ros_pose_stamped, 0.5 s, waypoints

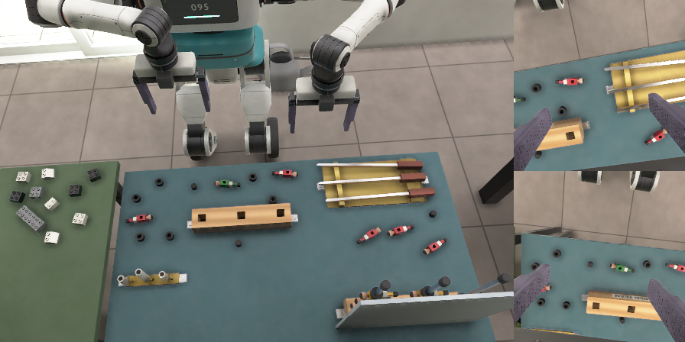R 438 -46 1027, 0 0 -100, 0 100 0, 128. L 475 307 970, 0 0 -100, 0 100 0, 128. Base. Camera 1067 174 1835, -47 -3 -88, 2 100 -4
right_pose: {position: {x: 0.4383, y: -0.0460, z: 1.0267}, orientation: {x: 0.000, y: -1.000, z: -0.002, w: 0.000}}
right_gripper: {position: 0.1280}
left_pose: {position: {x: 0.4748, y: 0.3071, z: 0.9702}, orientation: {x: 0.000, y: -1.000, z: -0.001, w: 0.001}}
left_gripper: {position: 0.1280}
base: {forward: 0.0000, left: 0.0000, turn_left: 0.000}

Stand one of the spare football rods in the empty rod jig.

right_pose: {position: {x: 0.4377, y: -0.0438, z: 1.0267}, orientation: {x: 0.000, y: -1.000, z: 0.000, w: 0.000}}
left_pose: {position: {x: 0.4739, y: 0.3091, z: 0.9703}, orientation: {x: 0.001, y: -1.000, z: 0.000, w: 0.000}}
base: {forward: 0.0512, left: -0.0003, turn_left: -0.007}
